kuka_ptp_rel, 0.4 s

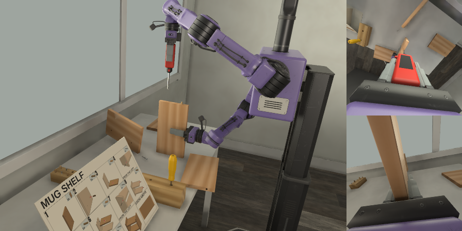R joints 15 13 106 88 -101 86 75, 479 12 902, 100 -3 1, -3 -100 1, 22. L joints 121 12 80 69 78 121 30, 525 15 1258, 0 0 -100, 27 -96 0, 46. Torso joints 845. Base. Camera 104 1284 1458, 27 -90 -34, -95 -31 7

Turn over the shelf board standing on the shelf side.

R: GRIP(0.2)
L: GRIP(36.0)
